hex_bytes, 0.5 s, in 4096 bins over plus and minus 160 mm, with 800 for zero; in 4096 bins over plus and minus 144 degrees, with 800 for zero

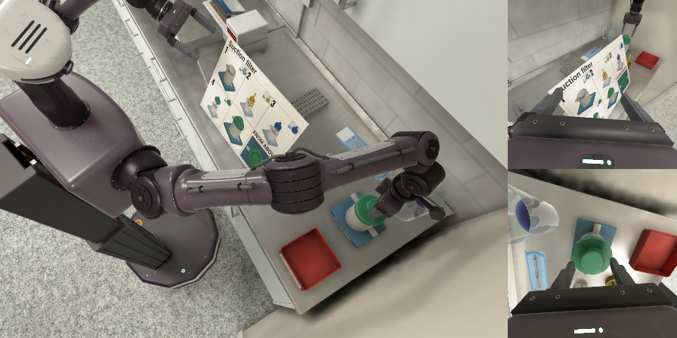R 387 739 235, 0 100 0, -67 0 -75, 66. L -128 588 692, 80 54 -28, -35 4 -93, 110. Base. Camera 900, 4 91 42, 100 -4 0

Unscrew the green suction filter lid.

7F880592C800800800662800800800800800800000800800800
